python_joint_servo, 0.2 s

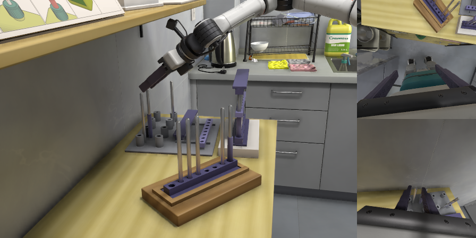R joints 110 52 -124 93 -133 59 -91, 666 -429 206, 68 -39 -62, -50 -87 0, 35. L joints 121 18 -73 123 -51 94 -68, 210 35 327, 0 0 -100, 0 -100 0, 128. Torso joints 390. Camera 600 649 493, -2 -94 -35, -100 4 -4
right.servo_j([1.924, 0.915, -2.158, 1.616, -2.322, 1.036, -1.596])
right.gripper.move(0.035)
left.servo_j([2.105, 0.310, -1.269, 2.154, -0.890, 1.641, -1.193])
left.gripper.move(0.128)
torso.move(0.390)

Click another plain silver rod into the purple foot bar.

right.servo_j([1.888, 0.896, -2.158, 1.570, -2.334, 1.004, -1.588])
right.gripper.move(0.025)
left.servo_j([2.105, 0.310, -1.270, 2.153, -0.891, 1.641, -1.194])
